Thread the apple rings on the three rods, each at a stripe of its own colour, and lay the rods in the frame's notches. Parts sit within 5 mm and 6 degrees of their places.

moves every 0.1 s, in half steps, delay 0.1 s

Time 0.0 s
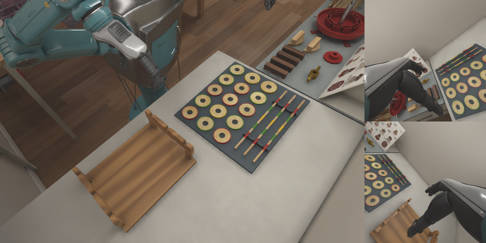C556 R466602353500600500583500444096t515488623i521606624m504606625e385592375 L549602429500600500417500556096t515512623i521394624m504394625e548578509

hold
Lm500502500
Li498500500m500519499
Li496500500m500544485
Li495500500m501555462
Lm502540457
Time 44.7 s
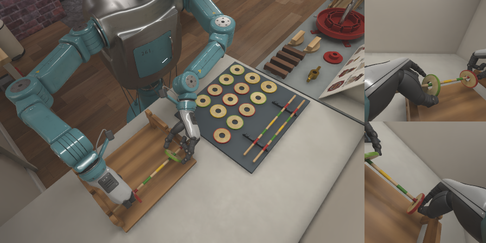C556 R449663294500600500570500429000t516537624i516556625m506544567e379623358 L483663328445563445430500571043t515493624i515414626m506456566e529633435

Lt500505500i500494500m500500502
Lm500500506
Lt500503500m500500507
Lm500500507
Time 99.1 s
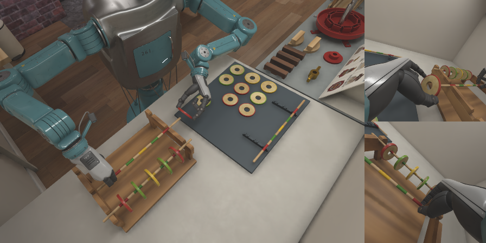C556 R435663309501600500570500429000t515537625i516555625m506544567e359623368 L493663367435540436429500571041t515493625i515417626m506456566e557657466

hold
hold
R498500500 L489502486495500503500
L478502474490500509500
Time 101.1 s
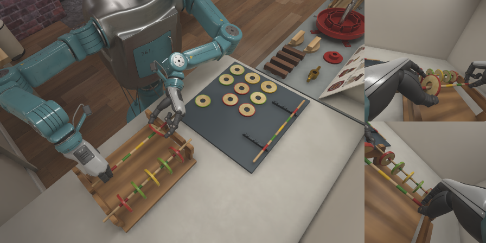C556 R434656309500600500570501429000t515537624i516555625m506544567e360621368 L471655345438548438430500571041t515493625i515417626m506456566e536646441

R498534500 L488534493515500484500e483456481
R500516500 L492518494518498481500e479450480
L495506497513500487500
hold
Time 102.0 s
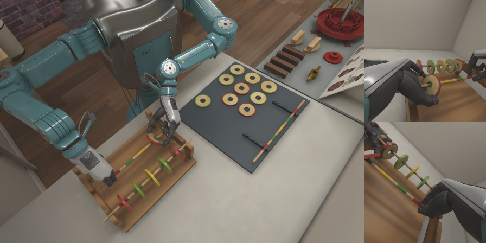C556 R434663309500600500570500429000t515537624i516555625m506544567e359623368 L468663343445563445430500571041t515493625i515417626m506456566e531636436

Lt500502500i500499500
Lt500502500i500498500
Lt500503500i500497500
Li500495500m500500502
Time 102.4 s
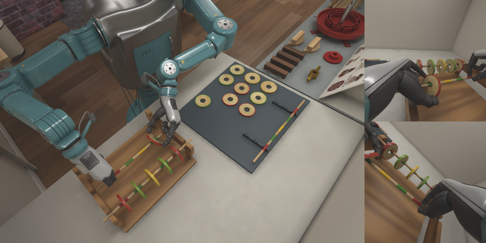C556 R434663309500600500570500429000t515537624i516555625m506544567e359623368 L468663343445563445430500571043t515494625i515416626m506456566e531636436

Lt500501500m500500505
Li500497500m500500506
Lm500500505
L500496502
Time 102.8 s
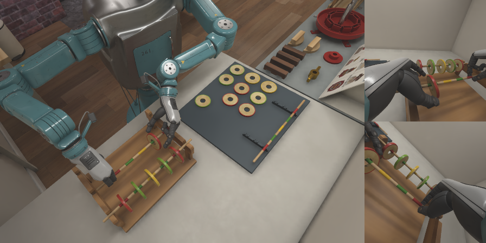C556 R434663309500600500570500429000t515537624i516555625m506544567e359623368 L468663343445563445430500571048t515496625i515411626m506457571e531636436

L508478506503498497500
R503500503 L516460517505498495500t500501500m500500501
R516500517 L531450536510498491500
R535500533 L544448555518496488500e540440521
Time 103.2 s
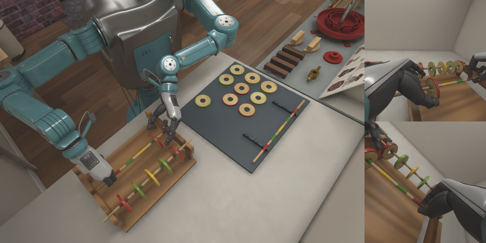C556 R434663309500600500570500429000t515537624i516555625m506544567e359623368 L470659344446565446429500571048t515496625i515410626m506457574e532633437

R553498551 L556462571523494482500e543436527
R564498563 L560478578524494480500e545446533
R574500571 L548490563519496483500
R580500576e536484479 L530496540514496489500
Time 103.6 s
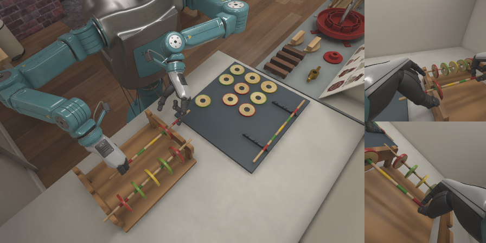C556 R444663319500600500570500429000t515537624i516555625m506544567e362622367 L481651359456577454427499568049t515497625i515410626m506457574e541622442

R580502578e544482477 L519498528510498491500
R575500575e552478477 L518496524509498494500
R567498566 L519496526509498494500
R556500555 L521498526509498494500
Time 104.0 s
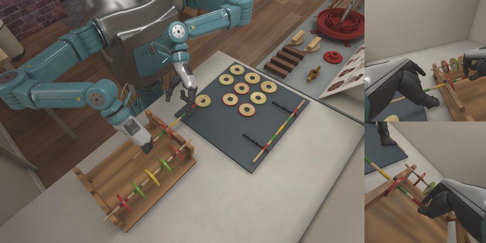C556 R461663335500600500570500429000t515537624i516555625m506544567e371618362 L487650366463584460425499566049t515497625i515410626m506457574e544618445

R542502539 L520498524509498494500
R527500527 L520496524509498494500
R514498515 L519496526508498492500
R508500506 L519496526506498492500
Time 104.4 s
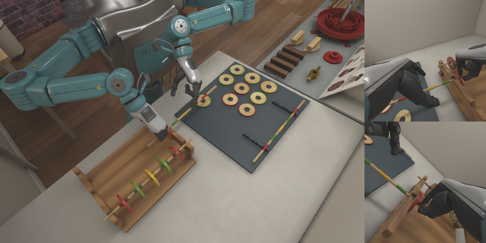C556 R470663344500600500570500428000t515537624i516555625m506544567e380616359 L491650372467588464424498565049t515497625i515410626m506457574e547615448

L519498526509498494500
L519498526509498494500
R497500497 L518498524509498494500
R492500494 L518498524509498494500
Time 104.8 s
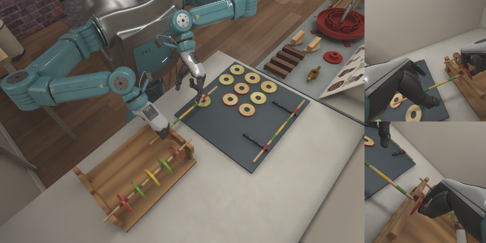C556 R471663345500600500570500429000t515537624i516554625m506544567e381616359 L495649378472591469423498564049t515497625i515410626m506457574e549613450

R485500487 L520502524508498492500
R476500479 L518504524508498492500
R463500464 L516504523509498494500
R452500452 L518504523509498494500
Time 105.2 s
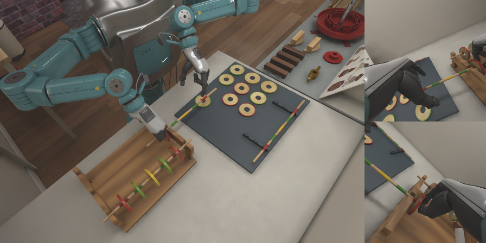C556 R468663342500600500570500429000t515537624i516554625m506544567e378617360 L500650383477594474422498563049t515497625i515410626m506457574e551612453

R436500439 L518504523508498492500
R428500429 L518512524510496491500e504486507
R422500422e450510524 L519546526515496486500
R422498422e457506525 L521580528522494480500
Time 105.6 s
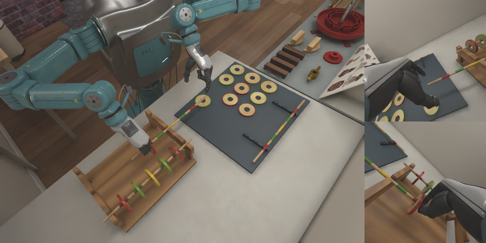C556 R456663330500600500570500429000t515537624i516554625m506544567e367620364 L503651389483596480421499561049t515497625i515410626m506457574e552610455

R425498427 L519594528526494479500
R429502435 L516592523523494482500
R444502445t502506499i501494499 L512578516516496488500
R460500460498500500500 L508556508508498492500
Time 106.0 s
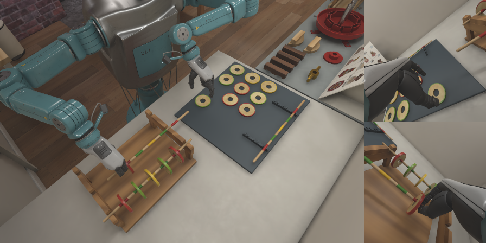C556 R440663314500600501570500429000t515537624i516554625m506544567e360622368 L508669395497600496418500557049t515497625i515410626m506457574e550615451

R478498478 L503528503
L500510502
hold
L500500500
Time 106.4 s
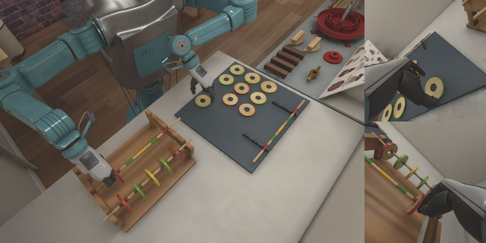C556 R434663309500600500570500429000t516537625i516554626m506544567e359623368 L509677396501600499418501557049t515497625i515410626m506457574e549619449

hold
hold
hold
hold
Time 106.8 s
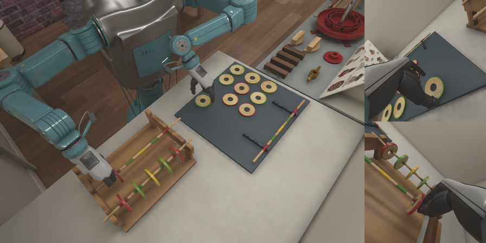C556 R434663309500600500570500429000t516537625i516554626m506544567e359623368 L509677396500600499418501557049t515497625i515410626m506457574e549619449

L500512500t500502500i500497500
L500522500
L500528500
L500524498
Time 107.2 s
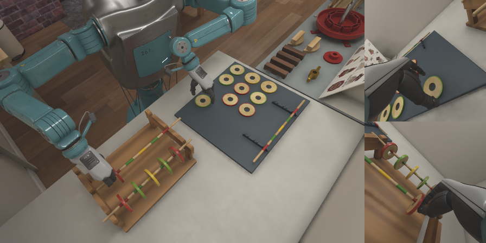C556 R434663309500600500570500429000t516537625i516554626m506544567e359623368 L509679396500600499418501557051t515498625i515408626m506457574e549621449

L500514500
hold
hold
Rt500507498 L500500500
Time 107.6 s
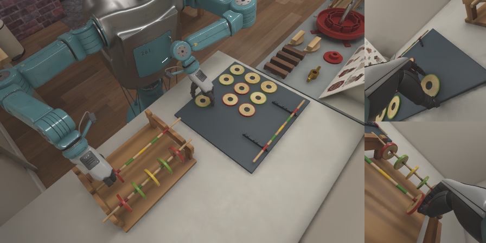C556 R434663309500600500570500429000t515537625i516554626m506544567e359623368 L509683396500600499418501557052t515499625i515407626m506457574e549623449

Lt500499500i500501500
Lt500494500i500507500
L500502500t500490500i500510500
Lt500490500i500510500
L500502500502498500500t501500500i501500500
Lt501497500i501503500m500500498
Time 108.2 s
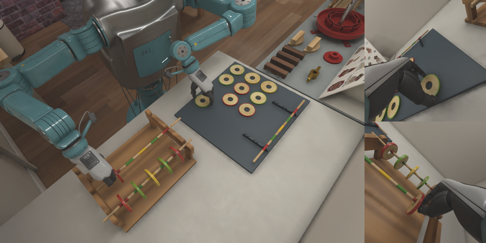C556 R434663309500600500570500429000t515537625i516554626m506544567e359623368 L509683396500600499417501556042t515493625i515415626m506457574e549623449

L500498498500500500500m500500497
L500480498497502503500t500495500i500504500m500500497
L499460494492502508500i500504500m500500497e511476514
L495448487479504517500m500500497
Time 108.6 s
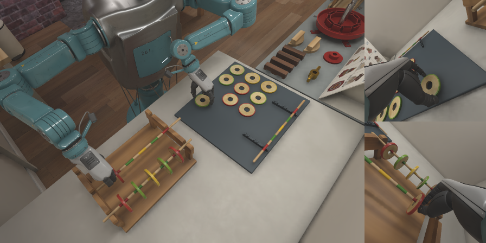C556 R434663309500600500570500429000t515537625i516554626m506544567e359623368 L509680396499600498418500557041t515492625i515416626m506457571e549622449

L491448478467506526500i500505500m500500497
L486456468459508534500m500500497
L484466461456508539500t500495500m500499498
L481474455454508540500e534542541
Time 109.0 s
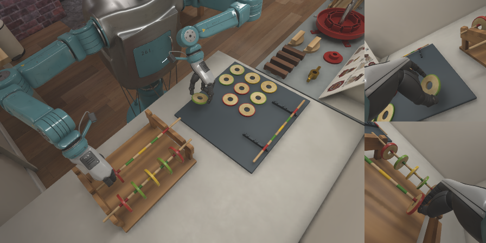C556 R434663309500600500570500429000t515537625i516555626m506544567e359623368 L506670389478594475421498561041t515492625i515416626m506456567e556621456

L479480454453508538500e527550535
L478484452453510538500e520560530
L478486450454510540500e512570526
L478488452455508537500e503574520
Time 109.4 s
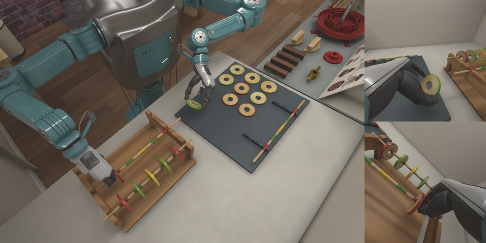C556 R434663309500600500570500429000t515537625i516555626m506544567e359623368 L500665378452571449425497567041t515492625i515416626m506456566e562631464

L479490454461506534500
L473500457467506526500
L471510464476504520500
L481510480
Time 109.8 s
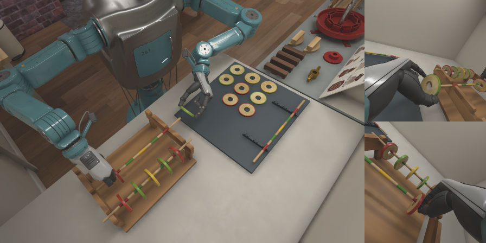C556 R434663309500600500570500429000t515537625i516555626m506544567e359623368 L494663368436543437429500571041t515492625i515416626m506456566e561646466

L492504494
L500500500498500500500
hold
L500500500
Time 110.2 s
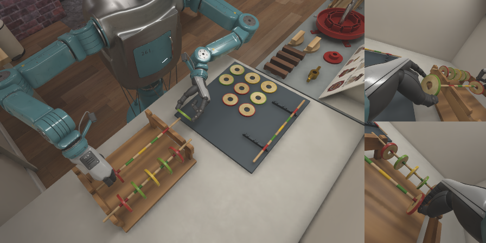C556 R434663309500600500570500429000t515537625i516555626m506544567e359623368 L493663366434539435430500571041t515492625i515416626m506456566e558652465

L498500499
L487502489495500505500
R499502502 L476504479490500509500e478526485
L471504474488500511500
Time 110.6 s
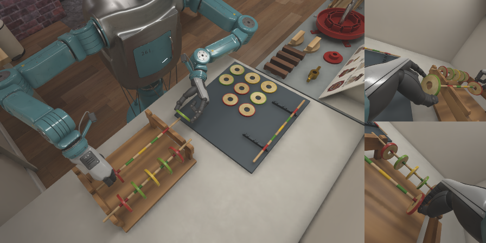C556 R434663309500600500570500429000t515537625i516555626m506544567e359623368 L491663365434536434430500571041t515492625i515416626m506456566e557653465

L471502474490500511500
R500498500 L478496478494500508500
R500496500 L487486487
R500482500 L492474492
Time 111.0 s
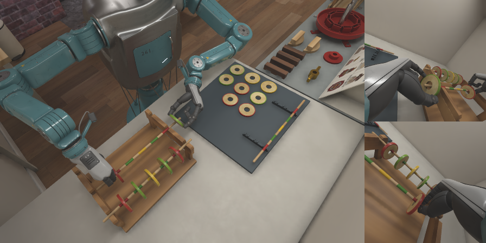C556 R434663309500600500570500429000t515537625i516555626m506544567e359623369 L486663360431528433430500571041t515492625i515416626m506456566e552659461

R500468500 L494464493e502472483
R500456500 L494454491503500497500e503456477
R500452500 L489452490508500492500e499444469
R500464500 L479460480513500485500e486436458
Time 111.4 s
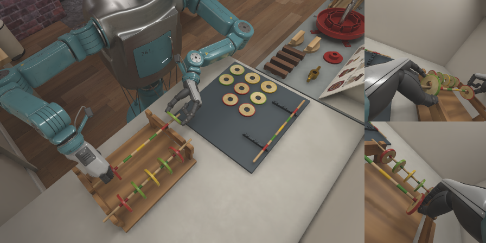C556 R434656309500600500570500429000t515537625i516555626m506544567e359622368 L484655358432530433430500571041t515492625i515416626m506456566e551653457

R500482500502500500500 L465478467518500481500e469434448
R500494498 L452490454515500484500e451448442
R500502498 L444500447510500489500e439468442
R500518500 L452518454506500492500e442490456
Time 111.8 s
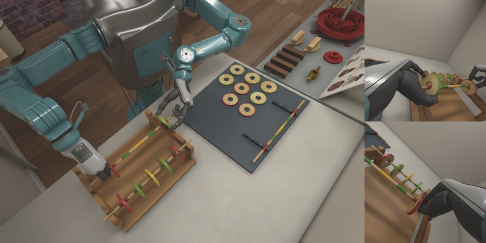C556 R434652309500600500570500429000t515537625i516555626m506544567e360620368 L476651350436544437430500571041t515492625i515416626m506456566e545641447

R500536500 L465534467507500494500e454502470
R500548500 L479546480508500492500e467508481
R500550500 L485548487510500489500e474506486
R500534502 L488534491515500484500e474488484
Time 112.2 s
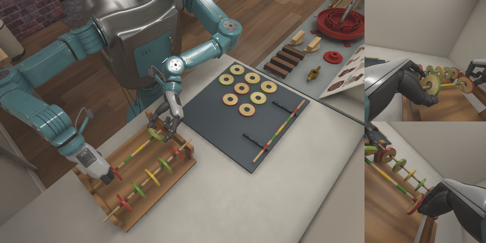C556 R434660309500600501570500429000t515537625i516555626m506544567e360622368 L470659344439551440430500571041t515492625i515416626m506456566e536640439

R500514502 L490518494518498481500e473470482
R500502500 L493506497513498487500
L498502500505500495500
L502500500
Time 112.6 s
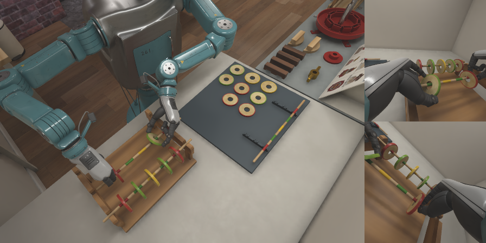C556 R434663309500600500570500429000t515537625i516555626m506544567e359623368 L468663343445563445429500571041t515492625i515416626m506456566e530636436

hold
hold
Lt500497500i500503500
Lt500499500i500501500
Lt500501500i500499500
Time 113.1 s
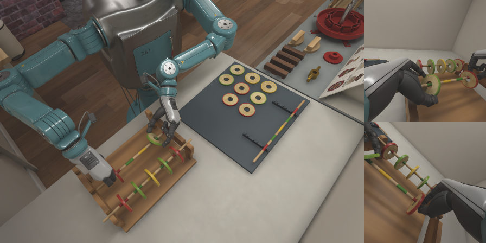C556 R434663309500600501570500429000t515537625i516555626m506544567e359623368 L468663343445563445430500571041t515492625i515416626m506456566e530636436

Lt500501500i500499500
Lt500502500i500498500
Lt500503500i500497500
Li500496500m500500501
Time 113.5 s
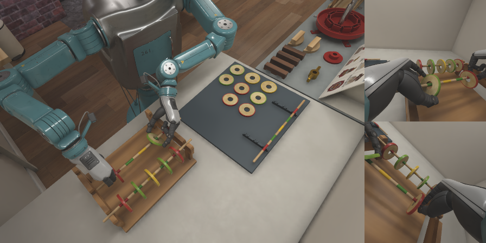C556 R434663309500600501570500429000t515537625i516555626m506544567e359623368 L468663343445563445430500571043t515493625i515414626m506456566e530636436

Lm500501504
Lm500501505
Lt500501500i500499500m500500505
L500496502m500500504
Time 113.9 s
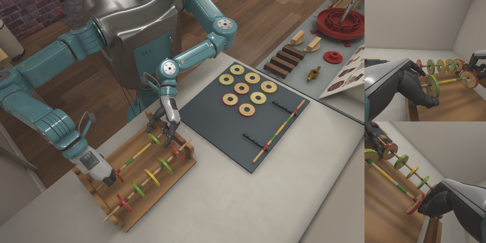C556 R434663309500600500570500429000t515537625i516555626m506544567e359623368 L468663343445563445430500571047t515496625i515411626m506457570e530636436

L508480508503498497500
R503500503 L518460516505496497500
R516500515 L536448529511492495500e528450512
R532500531 L554444539515490492500e538432520
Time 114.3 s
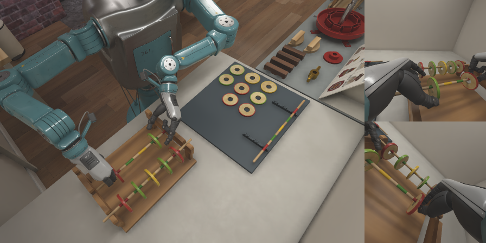C556 R434663309500600501570500429000t515537625i516555626m506544567e359623368 L470659344446565446429499570048t515496625i515410626m506457574e532633437

R551498550 L575456548518488490500e546438528
R562498561 L589472553520486489500e552454537
R572500569 L595486556522484489500
R572500571e529482483 L593494556522484489500
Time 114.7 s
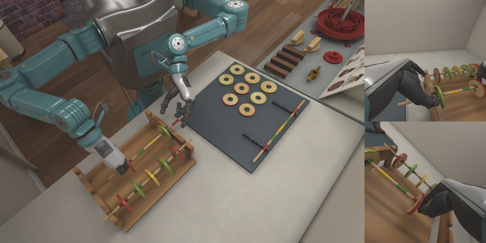C556 R444663319500600500570500429000t515537625i516555626m506544567e361622367 L485650354456574450422496563048t515496625i515410626m506457574e541621442

R565500565 L593508554522486489500
R554500553 L592520552520486489500
R540502540 L592526552520486489500e541492544
R527500527 L592526552522484489500e537492543
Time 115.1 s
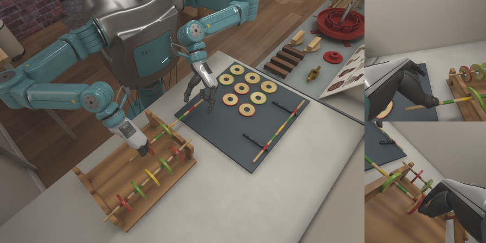C556 R458663332500600500570500429000t515537625i516555626m506544567e368619363 L505651366467584457416494553048t515496625i515410626m506457574e551618452

R516498515 L593524554522484489500e535494545
R508500506 L591526554520486491500e533496546
R503500503 L592528552520486491500e531498546
L592528550520486489500e526500541
